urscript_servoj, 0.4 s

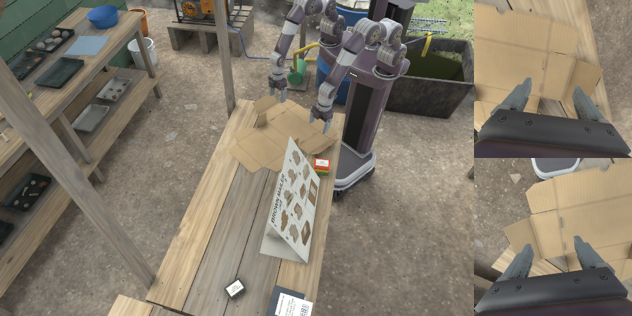R joints -5 34 21 92 6 31 -2, 486 -141 106, 3 6 -100, -2 100 6, 80. L joints -2 30 26 91 7 31 -3, 479 159 106, 4 -7 -100, -2 100 -7, 80. Torso joints 780. Base. Camera 1428 930 1288, -33 -56 -76, -80 59 -8
servoj([-0.0819, 0.5863, 0.3731, 1.6000, 0.1126, 0.5429, -0.0277]) # right
rq_move(39) # right
servoj([-0.0366, 0.5281, 0.4581, 1.5819, 0.1265, 0.5340, -0.0505]) # left
rq_move(37) # left
set_torso([0.780])
set_base([0.000, 0.000, 0.0000])

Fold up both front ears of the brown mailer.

servoj([-0.0752, 0.4706, 0.5151, 1.8136, 0.1571, 0.3100, -0.0885]) # right
servoj([-0.0298, 0.4140, 0.6009, 1.7885, 0.1612, 0.3068, -0.1036]) # left
set_base([0.000, 0.000, 0.0001])
